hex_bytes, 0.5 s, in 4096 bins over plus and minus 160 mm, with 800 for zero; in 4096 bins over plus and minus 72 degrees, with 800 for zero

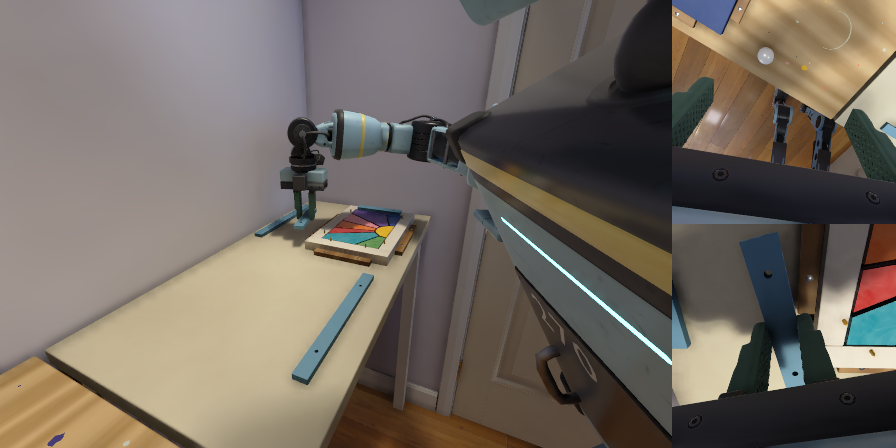R -83 272 741, -1 100 0, 98 1 -19, 23. L -218 65 5, 0 100 0, 9 0 100, 110. Base. Camera 336, 0 37 93, 100 1 0

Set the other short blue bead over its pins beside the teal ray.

5B8AB77FB7FA7F83F3D8A800800800800800800000800800800
